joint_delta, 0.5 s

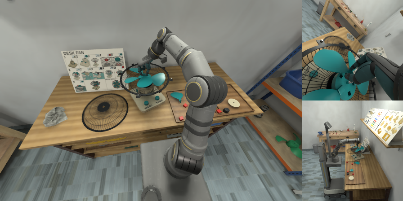R joints 25 24 37 71 22 80 -78, 496 116 231, 0 0 -100, 11 99 0, 4, tips 14 29 104, 13 51 105, 6 38 53. Torso joints 492. Base. Head -9 53. Camera 13 148 607, 60 -9 -79, -15 -99 0

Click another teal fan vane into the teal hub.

R525570505479567539517496t501515495i502484494m500500500
